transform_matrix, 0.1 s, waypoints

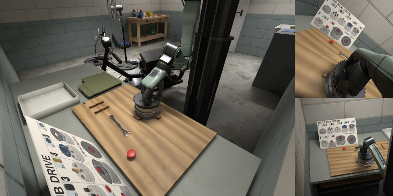R 436 266 108, 5 1 -100, 96 28 5, 8, tips 23 37 129, 23 77 131, 8 53 90, -13 49 80. Base. Camera 669 815 534, -29 -77 -56, -93 36 -2
matrix: -0.280 0.959 0.048 0.436 0.960 0.280 0.010 0.266 -0.004 0.049 -0.999 0.108; gripper: 0.008; thumb: 0.023 0.037 0.129; index: 0.023 0.077 0.131; middle: 0.008 0.053 0.090; ring: -0.013 0.049 0.080
base: 0.000 0.000 0.000

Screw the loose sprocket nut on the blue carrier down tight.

matrix: -0.272 0.961 0.053 0.438 0.962 0.271 0.023 0.261 0.008 0.058 -0.998 0.109; gripper: 0.007; thumb: 0.023 0.038 0.128; index: 0.023 0.075 0.130; ring: -0.013 0.049 0.079
base: 0.000 0.000 -0.001
